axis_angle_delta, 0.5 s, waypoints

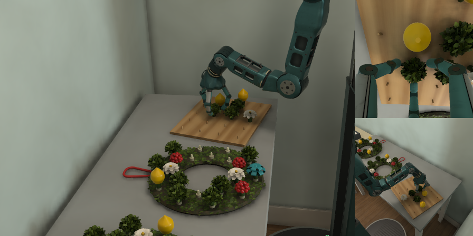R 411 -194 899, 0 0 -100, -69 72 0, 61, tips 0 -39 152, 34 19 152, -34 19 152. Base. Camera 331 1445 1695, 12 -88 -45, -99 -10 -7

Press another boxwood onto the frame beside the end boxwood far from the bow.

position: 0.0 0.0 0.0; gripper: 3.9; thumb: 0.0 1.2 -0.2; index: -1.4 -0.8 -0.4; middle: 1.5 -0.8 -0.4
base: 0.0 0.0 0.0
